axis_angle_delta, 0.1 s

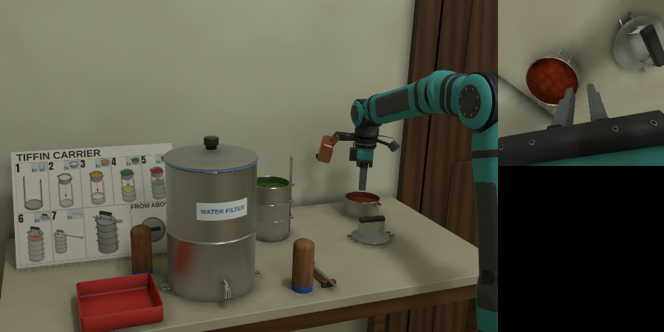R 761 29 114, 0 0 -100, -91 41 0, 21. Base. Camera -800 772 679, 93 -23 -29, -24 -97 2

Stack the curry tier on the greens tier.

position: 0.5 -0.7 -2.1; rotation: -0.65 -0.64 -0.41 0.3
base: 0.0 0.0 0.0
